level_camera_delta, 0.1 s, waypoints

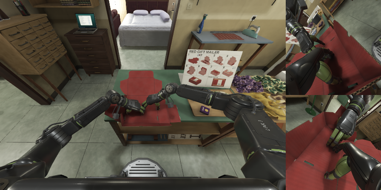R 61 582 378, -1 100 0, -100 -1 3, 85, tips 16 -3 124, 24 97 125, 6 97 126, -9 40 66, -21 39 59. L -52 584 341, 1 99 11, -100 1 -5, 82, tips 15 2 124, 24 -98 125, 6 -94 125, -10 -40 66, -21 -39 59. Base. Head 0 49. Camera 1401, 0 75 66, 100 0 0

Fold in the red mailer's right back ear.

R501501500500499499499t500501501i500500500m500500500r500500500l500500500 L499509499499500502498t500500501i500501500m500500500r500500500l500500500 B500500500 E497500
